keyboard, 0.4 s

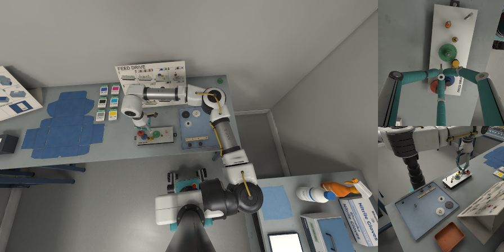R -251 884 320, 0 100 0, -32 0 -95, 9, tips 0 -11 199, 9 6 199, -10 6 199. Base. Camera 1790, 0 93 36, 100 0 0

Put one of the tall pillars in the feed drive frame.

> d1 f9 s1 x9
